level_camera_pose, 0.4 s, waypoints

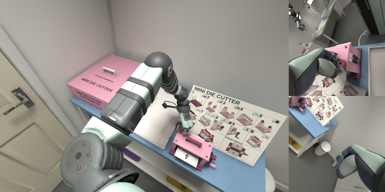R 513 511 -218, -1 100 -1, 55 1 83, 0, tips 18 37 68, 15 38 104, 5 37 62, -9 34 56. L 197 633 362, 2 100 1, -31 0 95, 14, tips 17 -25 104, 20 -57 106, 5 -46 103, -8 -34 51. Base. Head 54 46. Camera 754, 0 72 70, 100 0 0
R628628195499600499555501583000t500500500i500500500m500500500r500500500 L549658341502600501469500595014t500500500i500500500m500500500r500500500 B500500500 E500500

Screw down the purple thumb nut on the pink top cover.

R628628195499600500556501583000t501500500i499501500 L549658340502600500476500597001t494483494i499514496m501501500r500499497
